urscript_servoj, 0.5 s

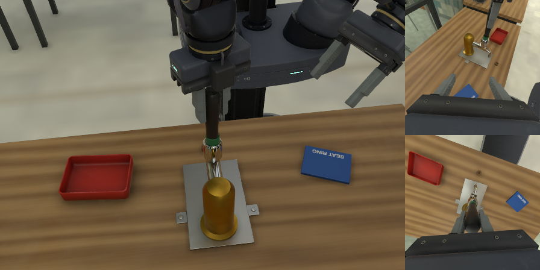R joints 18 32 40 74 -39 89 4, 520 -233 227, 0 0 -100, -32 95 0, 30. L joints -22 23 -6 99 30 41 104, 493 -8 220, 23 -66 -72, -94 -34 0, 79. Torso joints 456. Camera 973 -305 658, -68 8 -73, 16 99 -4
servoj([0.3126, 0.5538, 0.7001, 1.2902, -0.6797, 1.5488, 0.0675]) # right
rq_move(186) # right
servoj([-0.3851, 0.4089, -0.1057, 1.7334, 0.5260, 0.7142, 1.8118]) # left
rq_move(71) # left
set_torso([0.456])

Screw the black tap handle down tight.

servoj([0.1980, 0.5100, 0.4958, 1.2948, -0.5728, 1.4990, 1.1385]) # right
rq_move(207) # right
servoj([-0.3856, 0.4082, -0.1060, 1.7332, 0.5255, 0.7148, 1.8128]) # left
